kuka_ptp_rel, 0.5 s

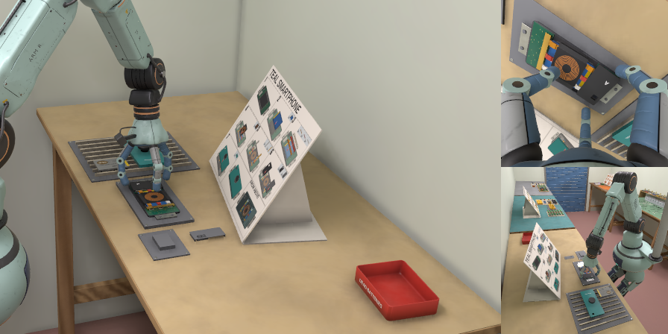R joints -28 25 114 -23 41 -44, 372 160 40, 0 -20 -98, 0 98 -20, 96, tips 0 -49 147, 49 31 147, -51 33 147. Torso joints 240. Base. Camera -190 -1517 907, 40 81 -42, 91 -41 7

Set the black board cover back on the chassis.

PTP_REL {A1 2.54, A2 3.20, A3 -6.75, A4 0.93, A5 2.62, A6 -4.00}
GRIP(83.3)
SET_index({index_x -13.7, index_y -11.1, index_z 1.0})
SET_middle({middle_x 15.7, middle_y -13.0, middle_z 1.2})
